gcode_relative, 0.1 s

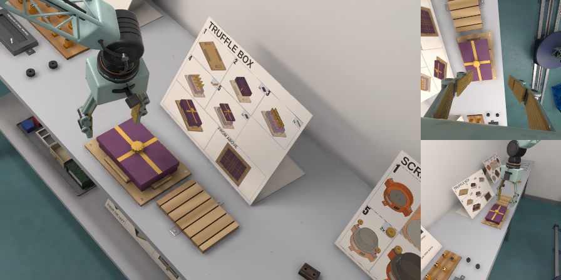R 826 -160 194, 5 20 -98, -96 27 1, 110. Camera 188 -1094 1491, 47 44 -77, 75 -66 8

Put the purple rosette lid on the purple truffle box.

M2
